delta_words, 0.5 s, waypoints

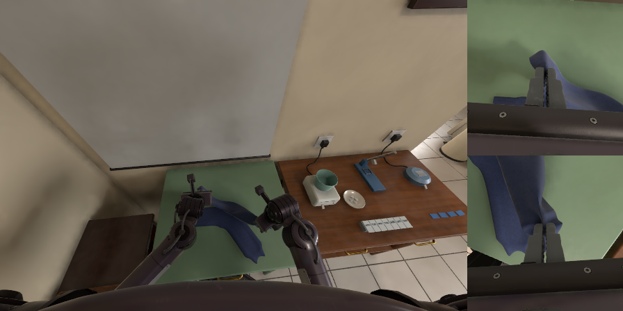R 113 661 225, -13 98 16, 79 0 61, 3. L -141 662 346, -4 75 66, 100 0 7, 3. Base. Head 0 50. Camera 1562, 0 77 64, 100 0 0

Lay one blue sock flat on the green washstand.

R left 26 down 37 near 63 tipaway 0 close 3 L left 35 down 38 near 59 tipaway 0 close 3 B500500500
